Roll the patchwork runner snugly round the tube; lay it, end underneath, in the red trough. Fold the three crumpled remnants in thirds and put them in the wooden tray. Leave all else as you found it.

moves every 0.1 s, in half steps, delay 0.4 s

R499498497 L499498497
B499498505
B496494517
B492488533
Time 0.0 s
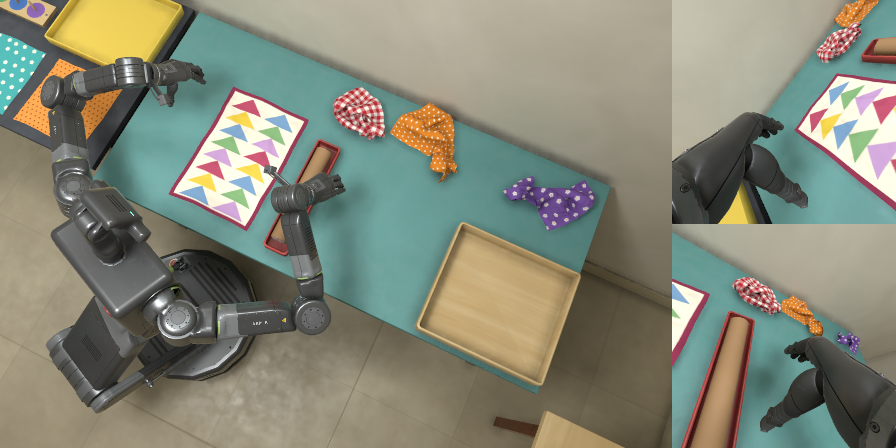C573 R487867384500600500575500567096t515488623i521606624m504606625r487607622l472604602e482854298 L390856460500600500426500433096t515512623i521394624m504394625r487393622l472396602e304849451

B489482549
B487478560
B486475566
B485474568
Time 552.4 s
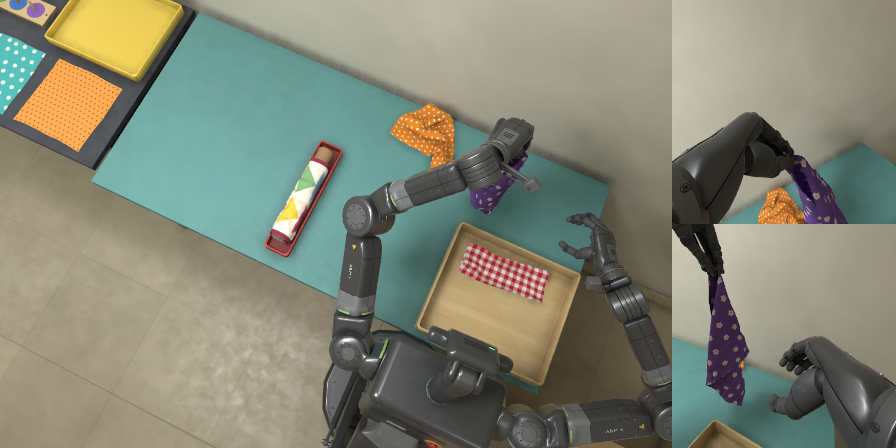C573 R641819342455575549532462587046t515516624i521577625m504577625r487577622l472580609e690830237 L603779381540591515453534419000t515461625i521449626m504453626r488453622l473451610e517801347

hold
L494498499
hold
hold
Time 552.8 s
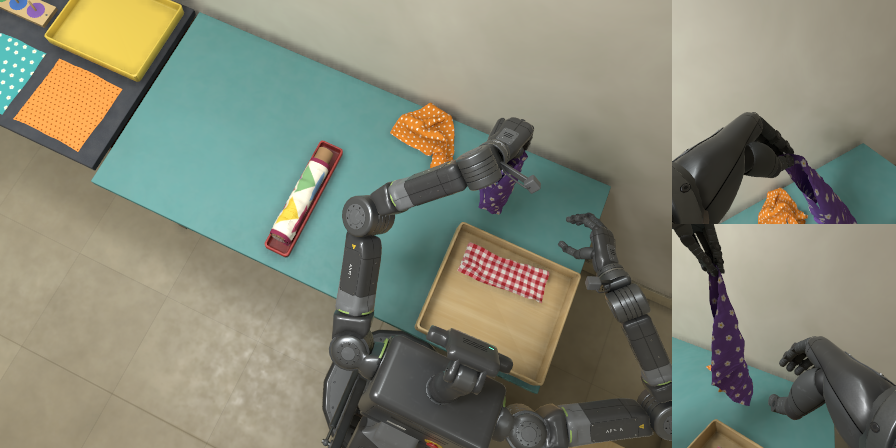C573 R641820342455575549532462587046t515516624i521577625m504577625r487577622l472580609e690830237 L603779381540591515453534419000t515461625i521449626m504453626r488453622l473451610e517801347

hold
hold
hold
hold
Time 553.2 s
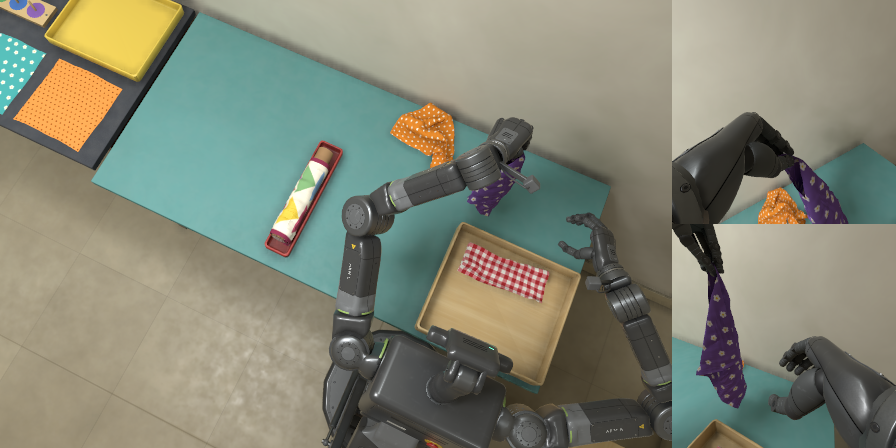C573 R641819342455575549532462587046t515516624i521577625m504577625r487577622l472580609e690830237 L602779381540591515453534419000t515461625i521449626m504453626r488453622l473451610e517801347

hold
hold
hold
hold
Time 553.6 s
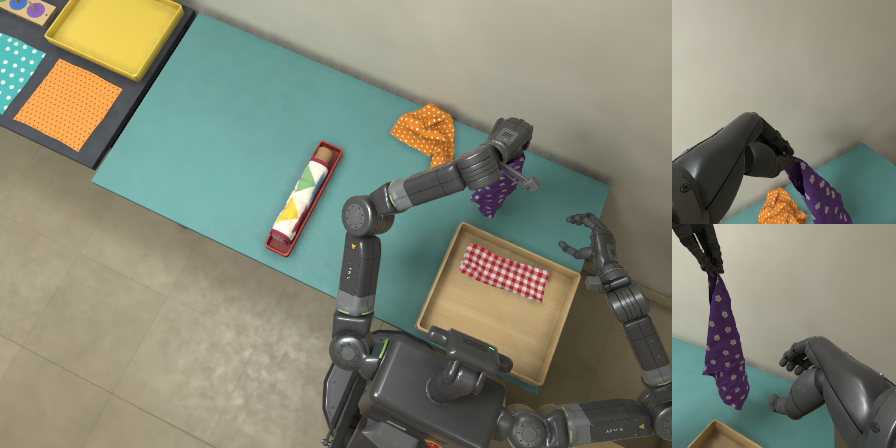C573 R641819342455575549532462587046t515516624i521577625m504577625r487577622l472580609e690830237 L602779381540591515453534419000t515461625i521449626m504453626r488453622l473451610e517801347

hold
hold
hold
hold
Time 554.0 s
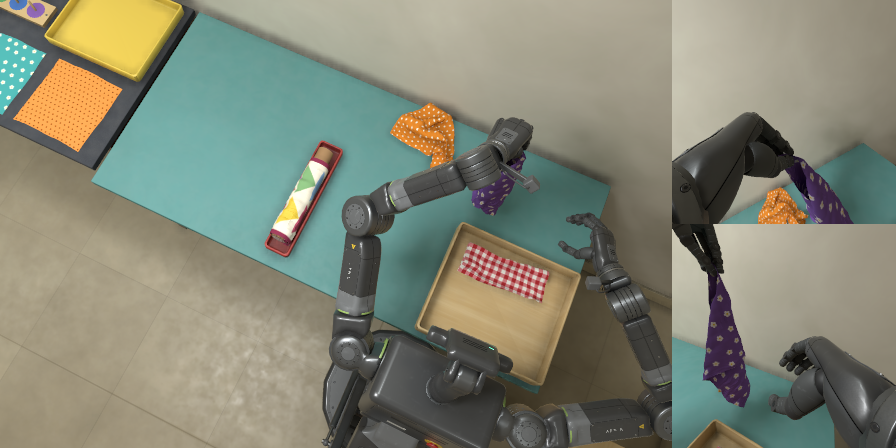C573 R641819342455575549532462587046t515516624i521577625m504577625r487577622l472580609e690830237 L602779381540591515453534419000t515461625i521449626m504453626r488453622l473451610e517801347

hold
hold
hold
hold
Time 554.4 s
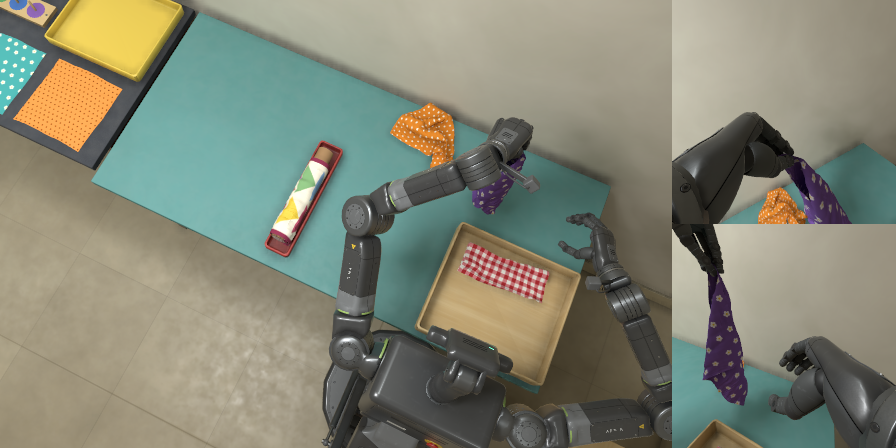C573 R641819342455575549532462587046t515516624i521577625m504577625r487577622l472580609e690830237 L602779381540591515453534419000t515461625i521449626m504453626r488453622l473451610e517801347

hold
hold
hold
hold
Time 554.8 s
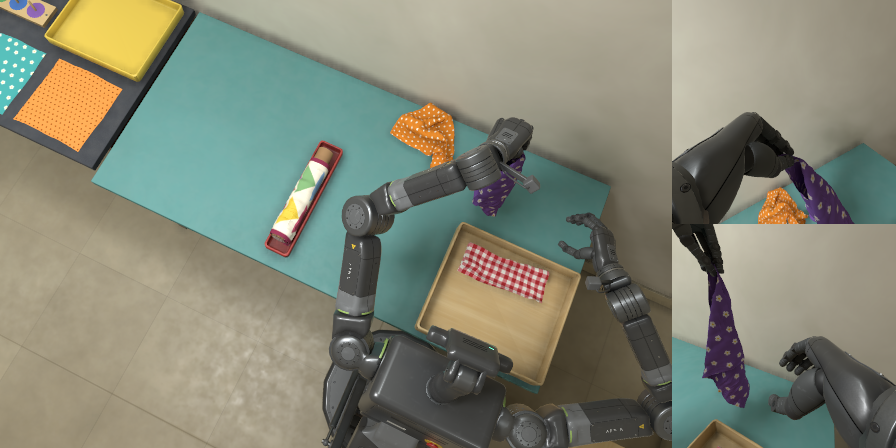C573 R641819342455575549532462587046t515516624i521577625m504577625r487577622l472580609e690830237 L602779381540591515453534419000t515461625i521449626m504453626r488453622l473451610e517801347

hold
hold
hold
hold
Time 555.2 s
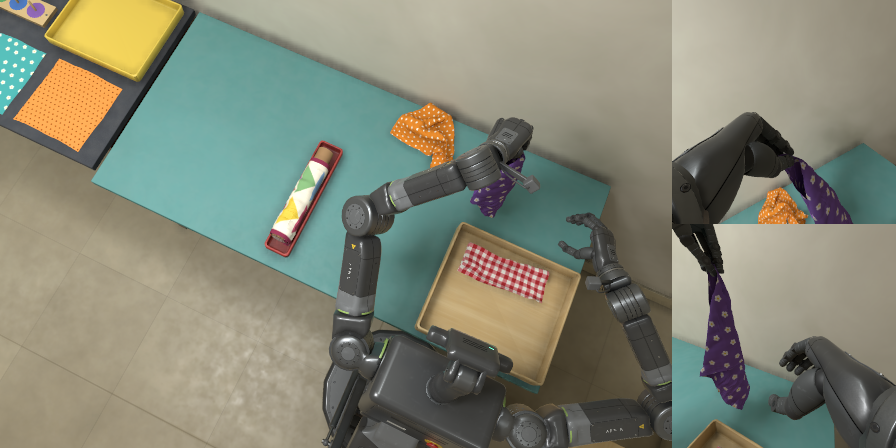C573 R641819342455575549532462587046t515516624i521577625m504577625r487577622l472580609e690830237 L602779381540591515453534419000t515461625i521449626m504453626r488453622l473451610e517801347

hold
hold
hold
hold
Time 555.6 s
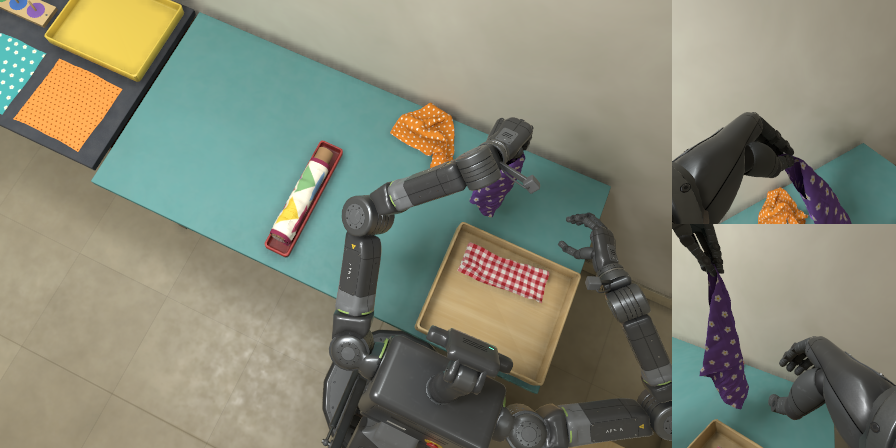C573 R641819342455575549532462587046t515516624i521577625m504577625r487577622l472580609e690830237 L602779381540591515453534419000t515461625i521449626m504453626r488453622l473451610e517801347

hold
hold
hold
hold
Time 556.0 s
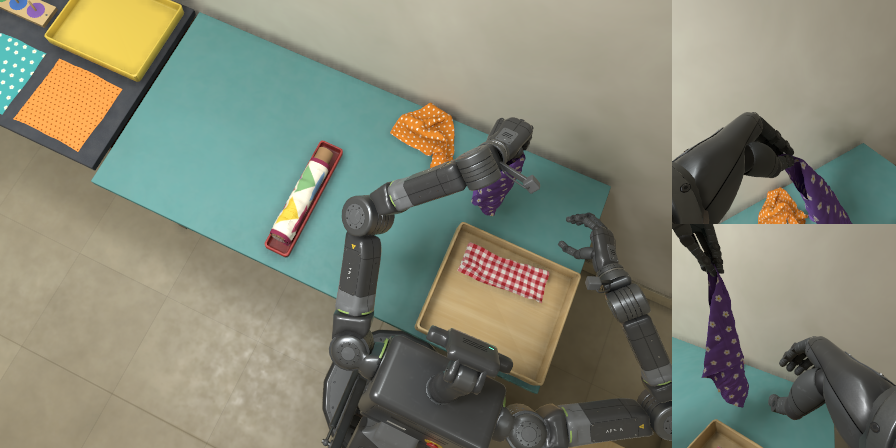C573 R641819342455575549532462587046t515516624i521577625m504577625r487577622l472580609e690830237 L602779381540591515453534419000t515461625i521449626m504453626r488453622l473451610e517801347

hold
hold
hold
hold
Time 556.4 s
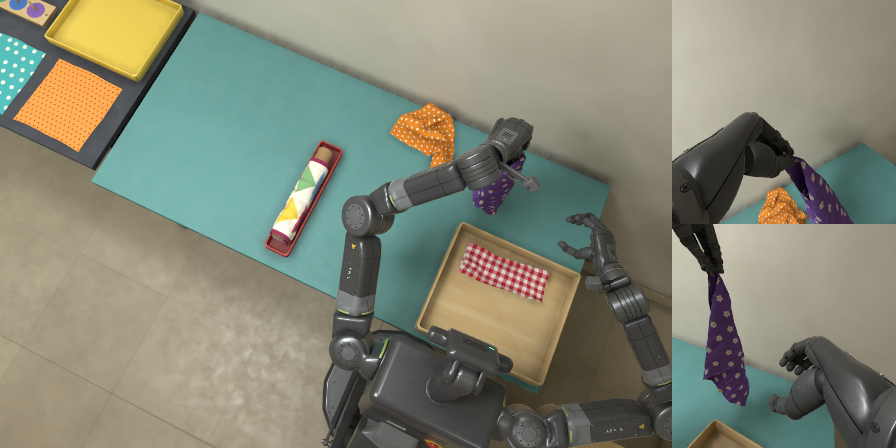C573 R641819342455575549532462587046t515516624i521577625m504577625r487577622l472580609e690830237 L602779381540591515453534419000t515461625i521449626m504453626r488453622l473451610e517801347

hold
hold
hold
hold
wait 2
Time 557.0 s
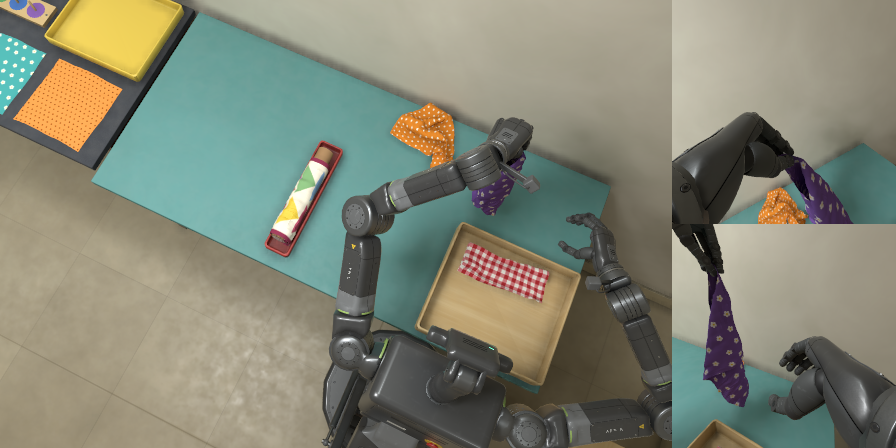C573 R641819342455575549532462587046t515516624i521577625m504577625r487577622l472580609e690830237 L602779381540591515453534419000t515461625i521449626m504453626r488453622l473451610e517801347

hold
hold
hold
hold
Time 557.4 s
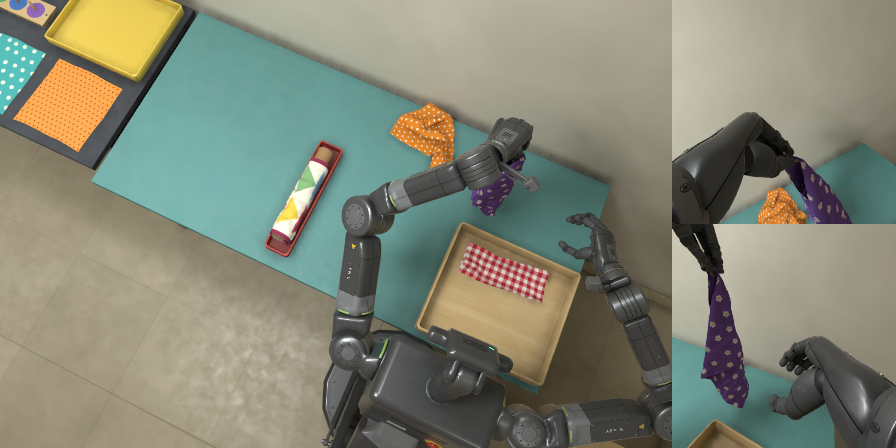C573 R641819342455575549532462587046t515516624i521577625m504577625r487577622l472580609e690830237 L602779381540591515453534419000t515461625i521449626m504453626r488453622l473451610e517801347

hold
hold
hold
B500501500
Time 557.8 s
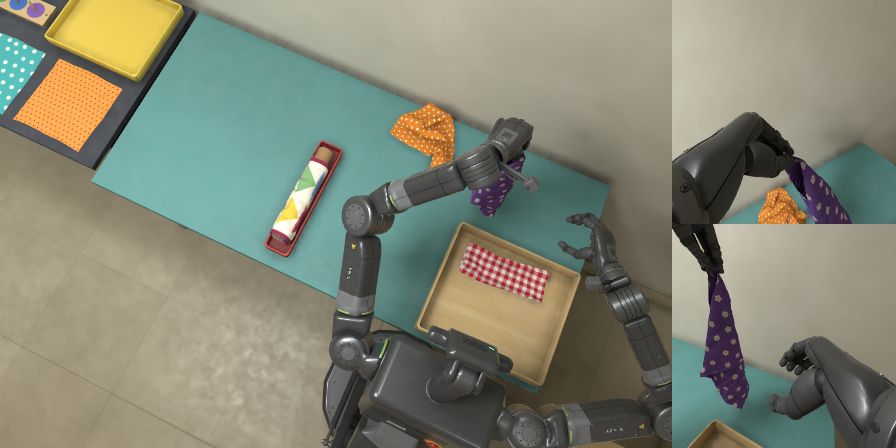C573 R641819342455575549532462587046t515516624i521577625m504577625r487577622l472580609e690830237 L602779381540591515453534419000t515461625i521449626m504453626r488453622l473451610e517801347

B498504500
B496509500
B494515500
B493520500
B491524500
B489529500
B487533500
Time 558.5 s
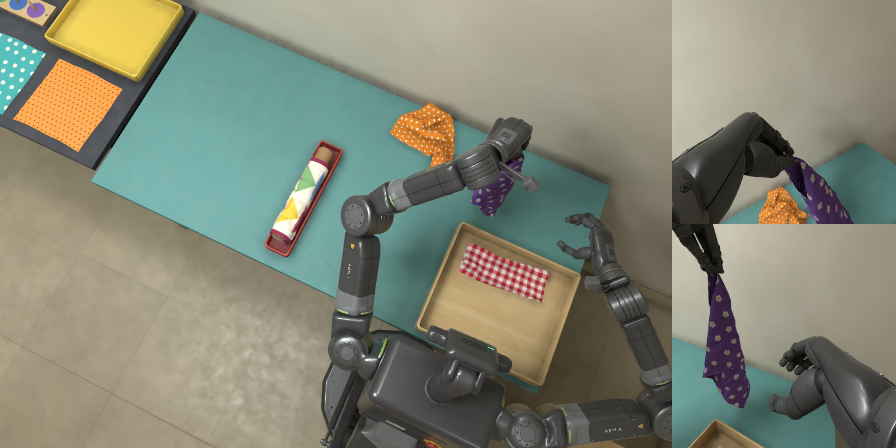C573 R640820342455575549532463587046t515516624i521577625m504577625r487577622l472580609e688830237 L601780381540591515453534419000t515461625i521449626m504453626r488453622l473451610e515801347

B485538500
B483542500
B482545500
B481549500
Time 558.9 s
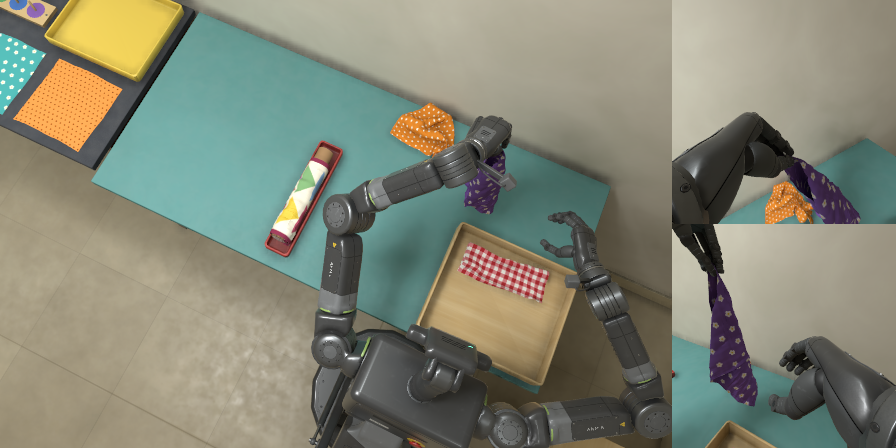C573 R628819343455575549532462587046t515516624i521577625m504577625r487577622l472580609e677830238 L589779382540591515453534419000t515461625i521449626m504453626r488453622l473451610e504801349

B480552500
B478555500
B477559500
B476561500
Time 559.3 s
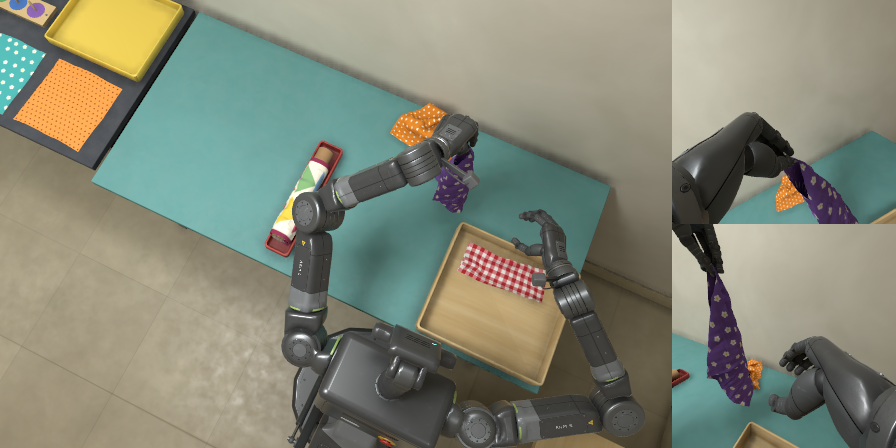C573 R609819345455575549532462587046t515516624i521577625m504577625r487577622l472580609e658830239 L570779383540591515453534419000t515461625i521449626m504453626r488453622l473451610e485801350

B475564500
B474565500
B474567500
B474568500
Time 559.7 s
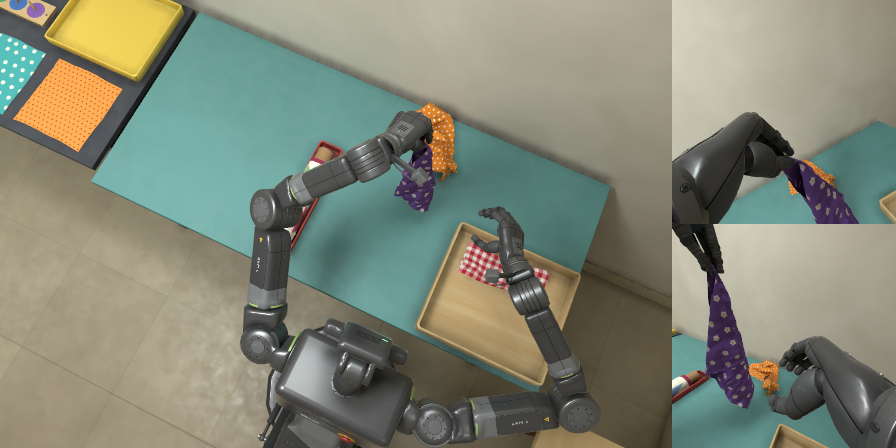C573 R584820347455575549532462587046t515516624i521577625m504577625r487577622l472580609e632830241 L545780385540591515453534419000t515461625i521449626m504453626r488453622l473451610e459801352

B473569499
B472570499
B473569500
B473569501
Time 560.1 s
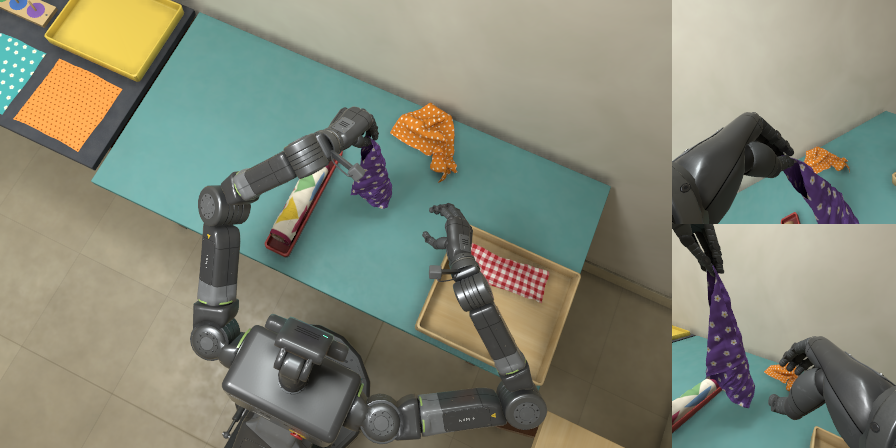C573 R553819349455575549532462587046t515516624i521577625m504577625r487577622l472580609e602830243 L514779387540591515453534419000t515461625i521449626m504453626r488453622l473451610e429801354

B473569500
B474567500
B474566500
B474566500
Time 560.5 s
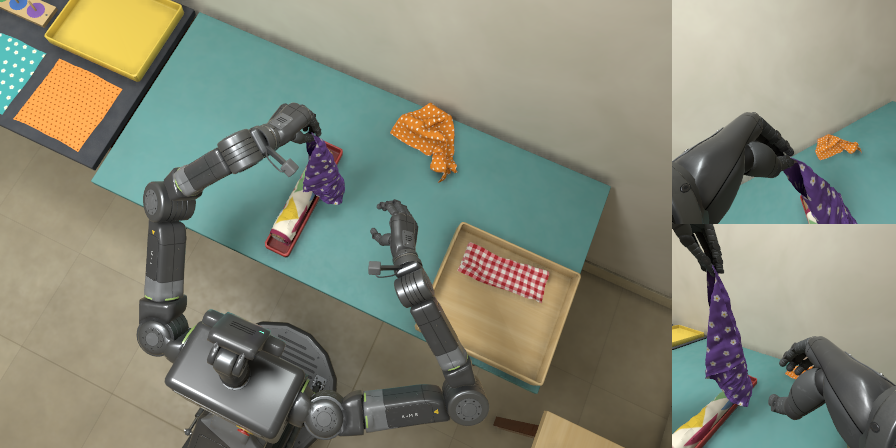C573 R521819351456575549532462587046t515516624i521577625m504577625r487577622l472580609e569830246 L482779390540590515453534419000t515461625i521449626m504453626r488453622l473451610e397801356

B475564499
B476561500
B477558500
B478555500
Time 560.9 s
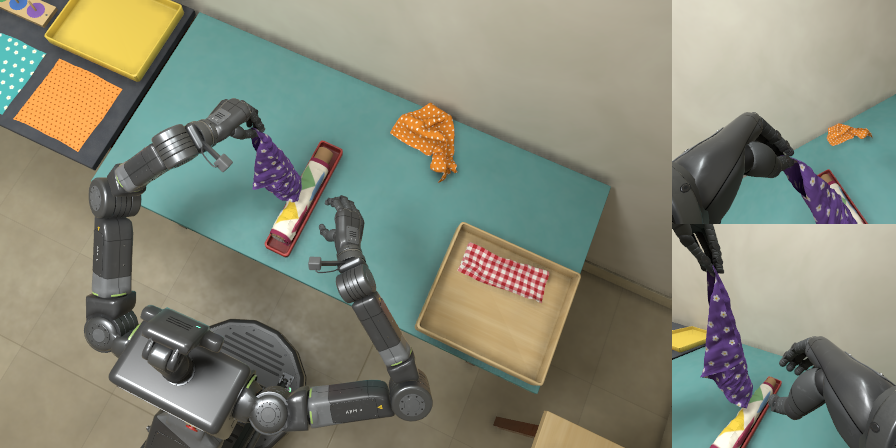C573 R489819354455575549532462587046t515516624i521577625m504577625r487577622l472580609e538830248 L451779392540591515453534419000t515461625i521449626m504453626r488453622l473451610e365801359

B480552500
B481549500
B482546500
B484542500
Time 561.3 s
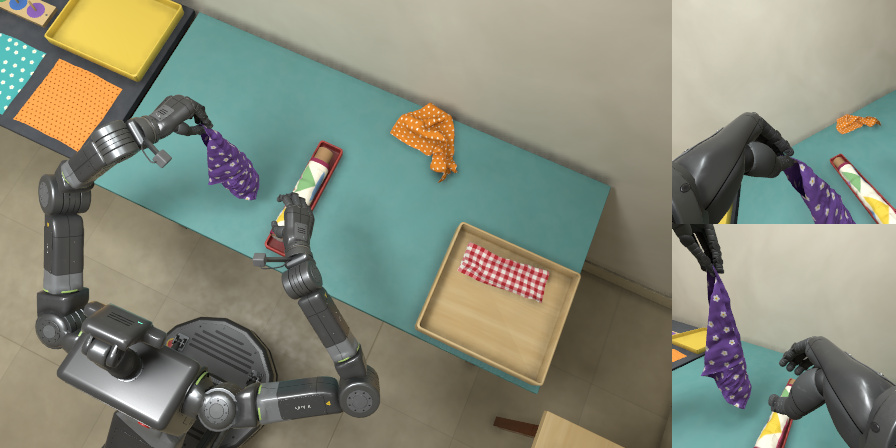C573 R460819356456575549532462587046t515516624i521577625m504577625r487577622l472580609e509830250 L421779394540590515453534419000t515461625i521449626m504453626r488453622l473451610e336801361

L497496496 B486537500
B487533500
B489528500
B491523500
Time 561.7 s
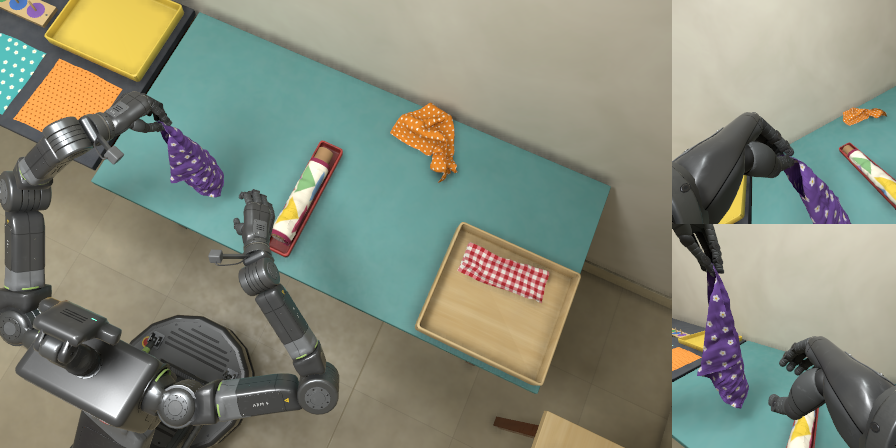C573 R437820357456575549532462587046t515516624i521577625m504577625r487577622l472580609e486830252 L399780396540591515453534419000t515461625i521449626m504453626r488453622l473451610e313801362

B492519500
B494515500
B496510500
hold
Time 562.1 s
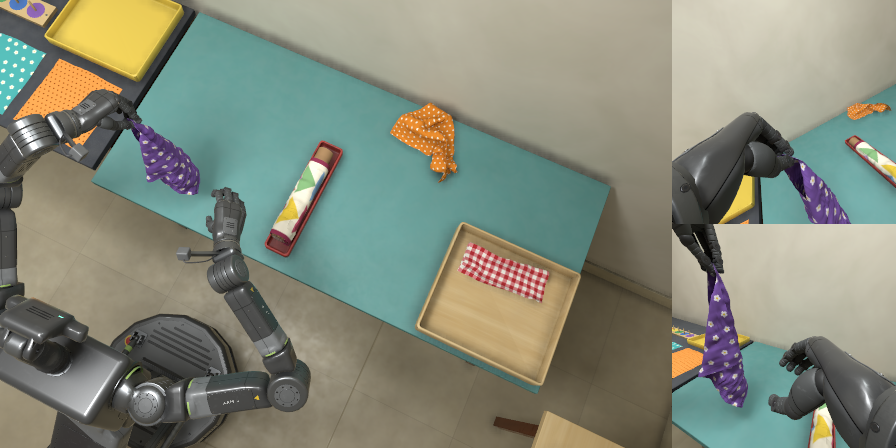C573 R421819359456575549532462587046t515516624i521577625m504577625r487577622l472580609e470830253 L382779397540590515453534419000t515461625i521449626m504453626r488453622l473451610e298801364

hold
hold
hold
hold
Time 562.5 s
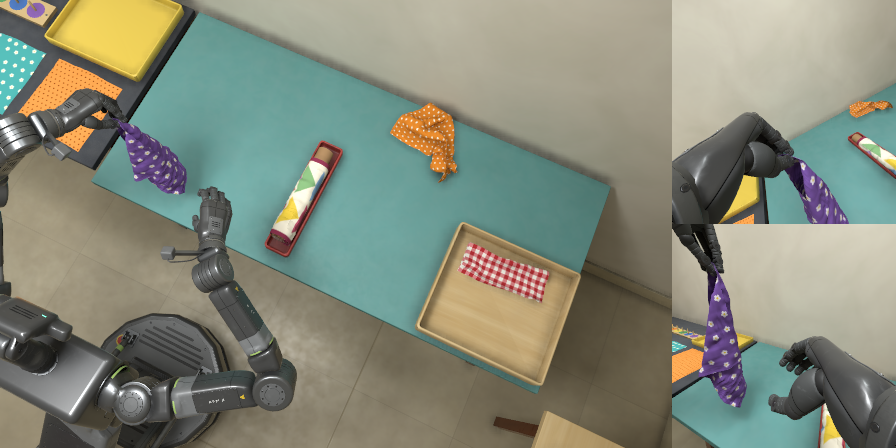C573 R414819359456575549532462587046t515516624i521577625m504577625r487577622l472580609e463830254 L375779398540590515453534419000t515461625i521449626m504453626r488453622l473451610e290801364

hold
hold
hold
hold
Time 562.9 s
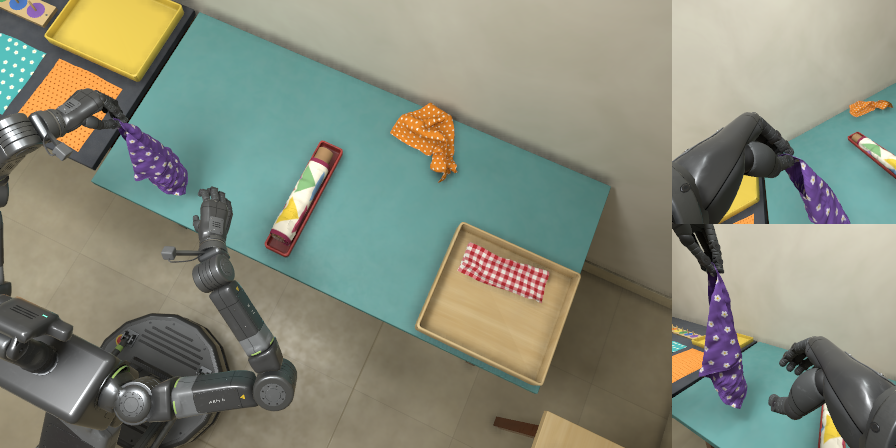C573 R415820359455575549532462587046t515516624i521577625m504577625r487577622l472580609e463830253 L376780398540591515453534419000t515461625i521449626m504453626r488453622l473451610e290801364

hold
hold
hold
hold
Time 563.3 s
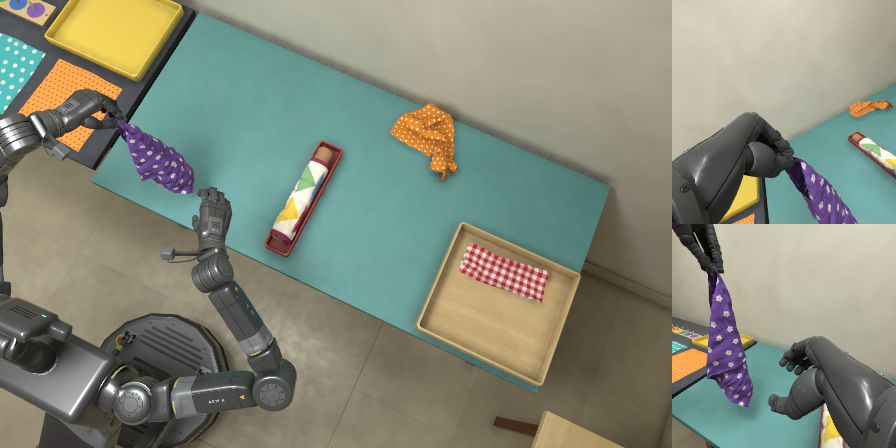C573 R414819359456575549532462587046t515516624i521577625m504577625r487577622l472580609e463830253 L376779398540591515453534419000t515461625i521449626m504453626r488453622l473451610e290801364

hold
hold
hold
hold
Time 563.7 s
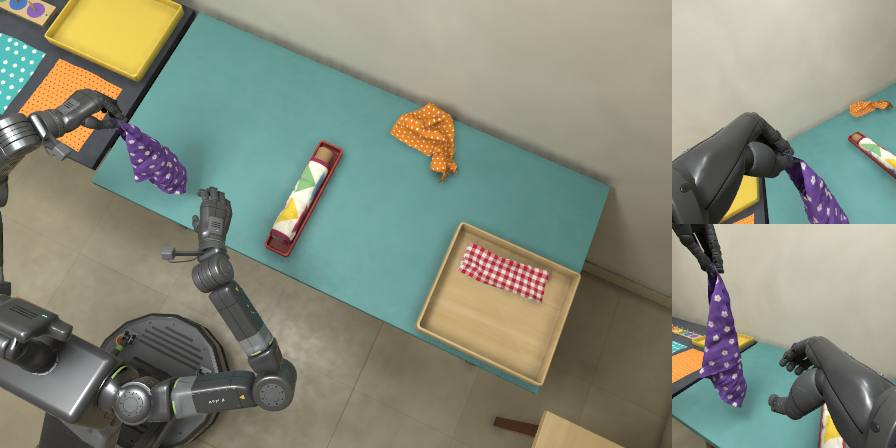C573 R415819359456575549532462587046t515516624i521577625m504577625r487577622l472580609e463830253 L376779398540591515453534419000t515461625i521449626m504453626r488453622l473451610e290801364

hold
hold
hold
hold
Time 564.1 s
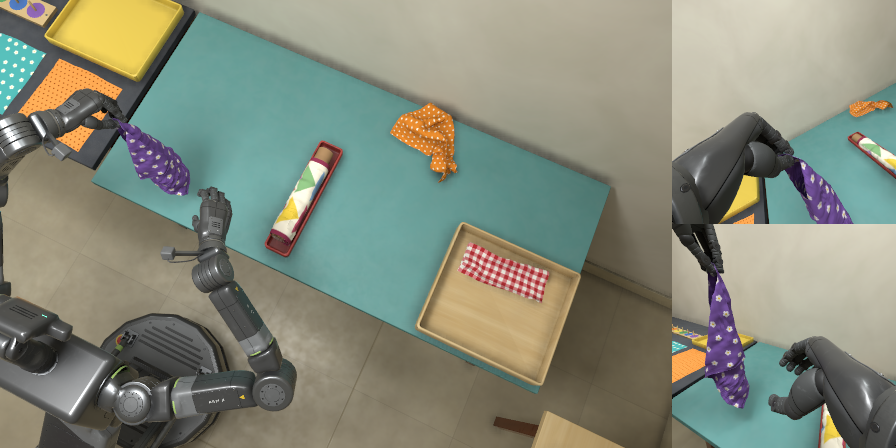C573 R415819359455575549532462587046t515516624i521577625m504577625r487577622l472580609e463830253 L376779398540591515453534419000t515461625i521449626m504453626r488453622l473451610e290801364

hold
hold
hold
hold
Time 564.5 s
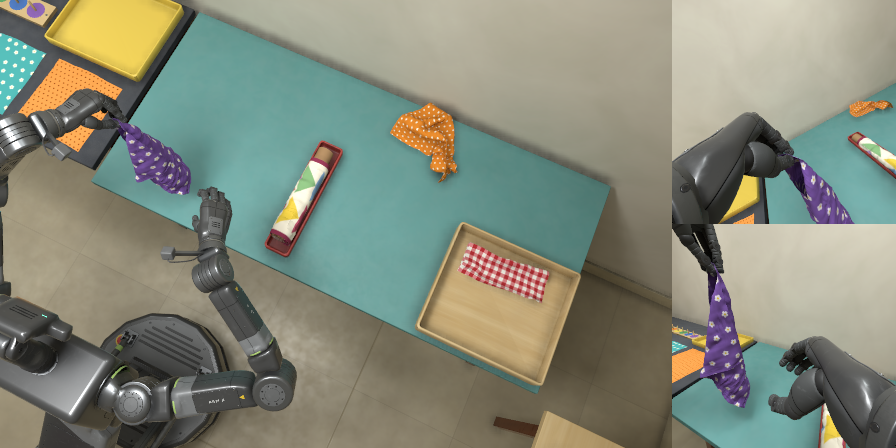C573 R414819359455575549532462587046t515516624i521577625m504577625r487577622l472580609e463830253 L376779398540591515453534419000t515461625i521449626m504453626r488453622l473451610e290801364

hold
hold
hold
hold
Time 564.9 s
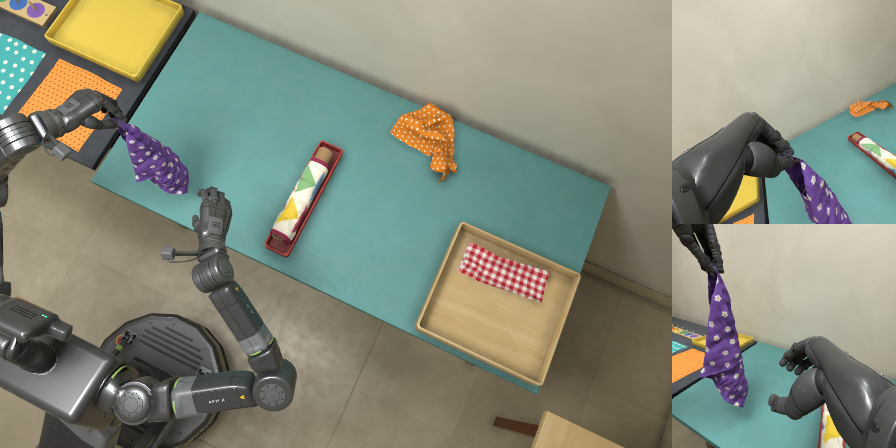C573 R414819359455575549532462587046t515516624i521577625m504577625r487577622l472580609e463830253 L376779398540591515453534419000t515461625i521449626m504453626r488453622l473451610e290801364

hold
hold
hold
hold
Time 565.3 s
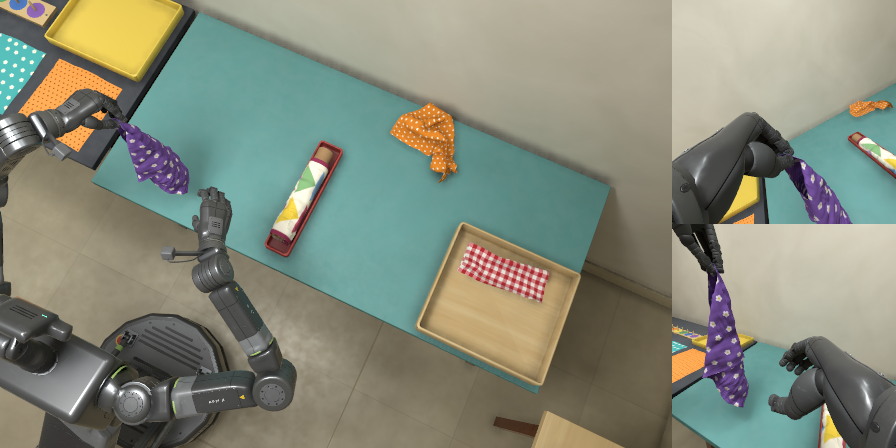C573 R415819359455575549532462587046t515516624i521577625m504577625r487577622l472580609e463830253 L376779398540591515453534419000t515461625i521449626m504453626r488453622l473451610e290801364

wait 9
R494504499501500503500 L496500498500504500500
R491510500501500507500 L495504497500510500500
R487518502501500512500 L495508497500518500500
R486524504501500514500 L495512497500524500500
R484528505501500514500 L495512497501526498500
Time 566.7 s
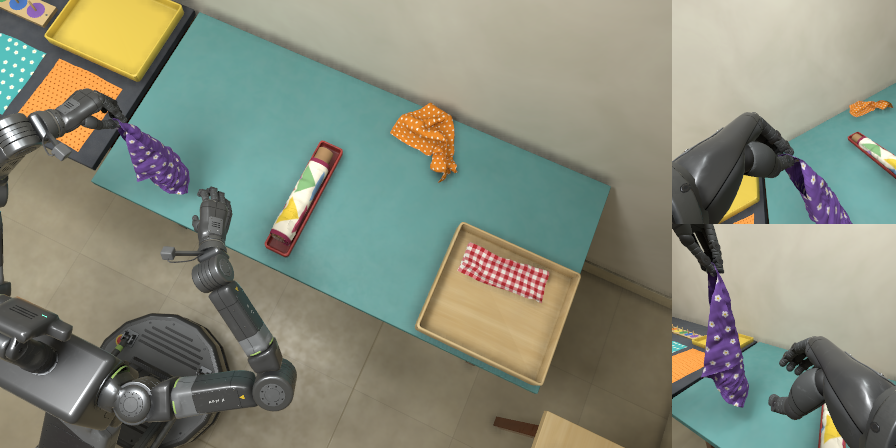C573 R414819359455575549532462587046t515516624i521577625m504577625r487577622l472580609e463830253 L376779398540591515452534419000t515461625i521449626m504453626r488453622l473451610e290801364

R484530505501500514500 L493514496501526498500
R484530505503498515500 L493512496500524500500
R485530503502498517500 L495514497498526499500
R485528503500500516500 L496512495498526499500
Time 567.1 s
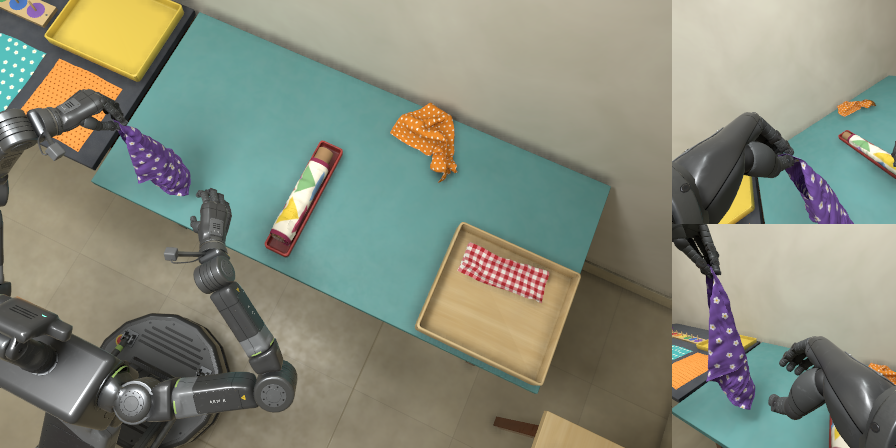C573 R412824360449571550535465587046t515516624i521577625m504577625r487577622l472580609e463833253 L375781397541591509442534426000t515461625i521449626m504453626r488453622l473451610e289804366

R484528505500500516500 L495514497500526500500
R484528505502500517500 L495512497500526500500t502485495
R482530504502500517500 L495514497500526500500
R482528504501500514500 L496514495500524500500
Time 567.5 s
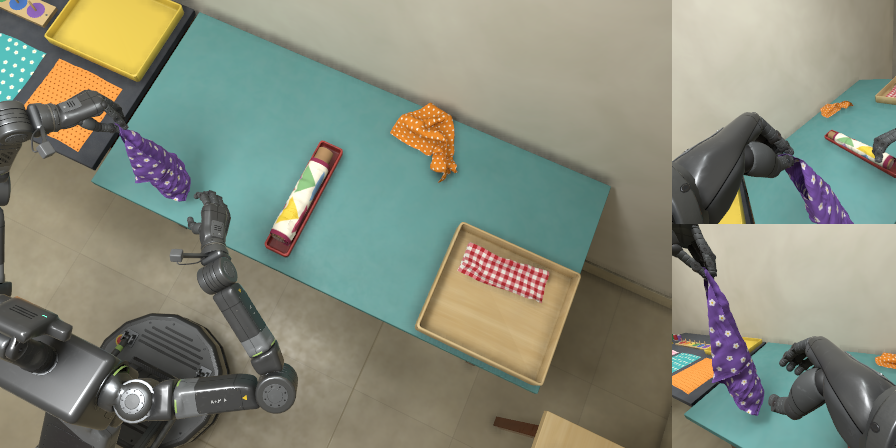C573 R409830361442564550538467586046t515516624i521577625m504577625r487577622l472580609e463837251 L375785396543590502430534437000t515461625i521449626m504453626r488453622l473451610e288809368

R482528504501500514500 L496514495501524498500
R481526506503500515500 L495514497498526499500
R481526506502500517500 L495514497498526499500
R480524507501500514500 L496514495500526500500
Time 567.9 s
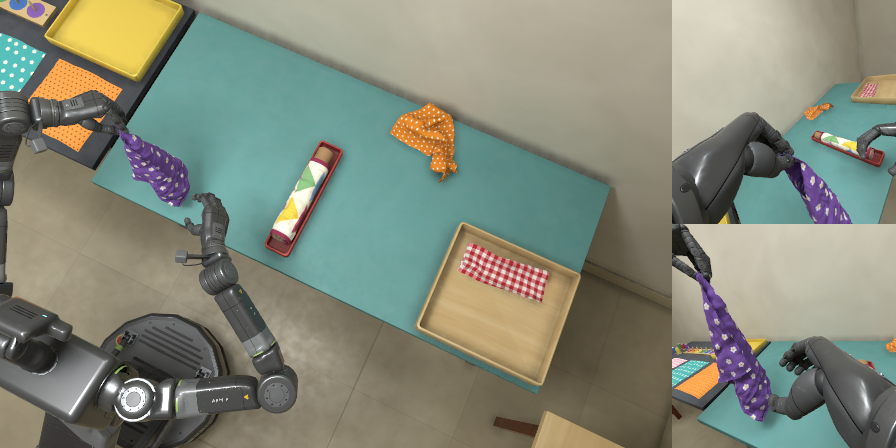C573 R406835362435557551542471586046t515516624i521577625m504577625r487577622l472580609e463841251 L374788396542590494420534450000t514461625i521449626m504452626r488453622l473451610e288812369

R480522507501502514500e497518510 L497514496500526500500
R477520508502502513500 L496512495500526500500
R478520507502502513500 L496514495500526500500
R476522507501502514500 L496516495500526500500
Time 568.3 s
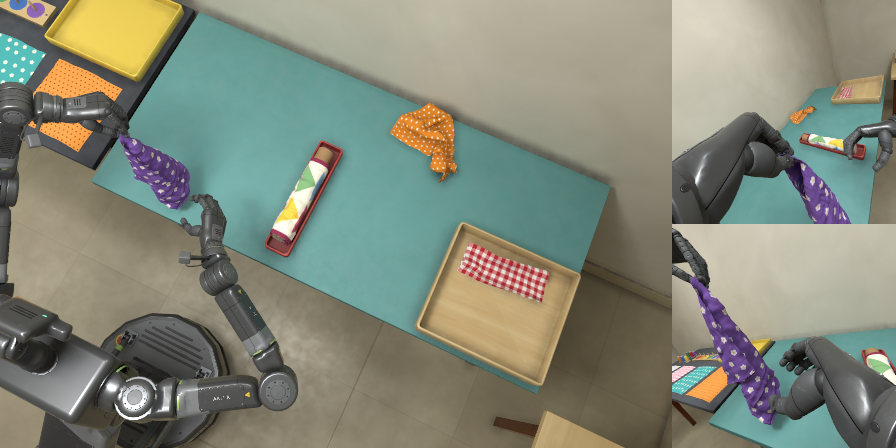C573 R403841363429549551545475586046t515516624i521577625m504577625r487577622l472580609e463845251 L374791395541590486413534464000t514461625i521449626m504452626r488453622l473451610e289815370

R477522508503502515500 L497514496500526500500
R477520508503502515500 L497512496500524500500
R478520507502502513500 L498514495500526500500
R478520507502502513500 L497514494500526500500
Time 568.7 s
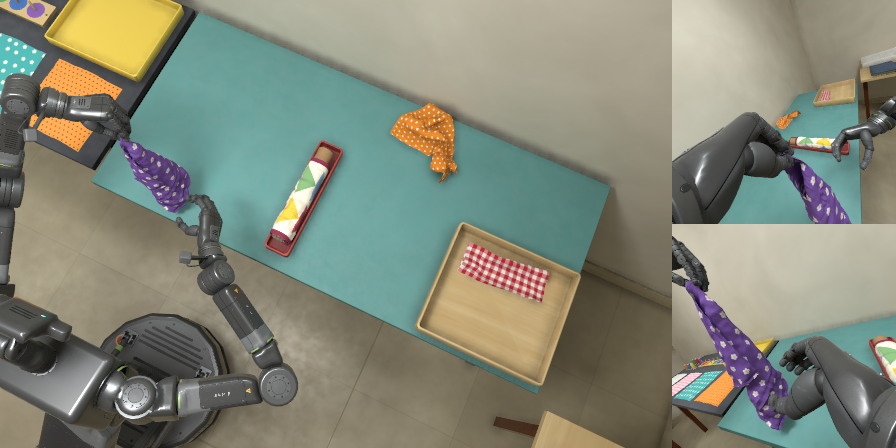C573 R399845365426542553548478585046t515516624i521577625m504577625r487577622l472580609e463849254 L374794394538590479408534481000t514461625i521449626m504452626r488453622l473451610e292817370

R478520507502502513500 L496514495501526498500
R480520507502502513500 L496510495501522498500
R481516506502502513500 L496510495500520500500
R486512504502500510500 L498506495502516501500
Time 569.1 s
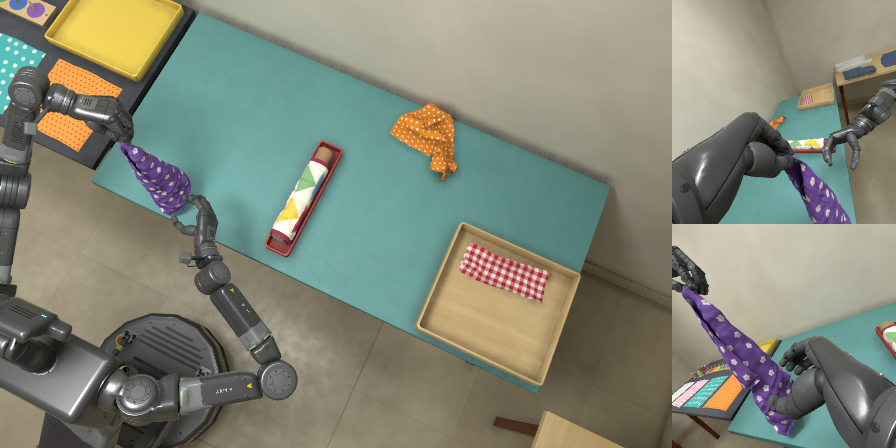C573 R395849367423533554551482584046t515516624i521577625m504577625r487577622l472580609e461857256 L373797393534590473406534497000t514460625i521449626m504452626r488453622l473451610e296817370

R490506502502500505500 L497506496502510501500
R493502501501500503500 L497502496500506500500
Re501498503 L496500498
L496498498500500500500
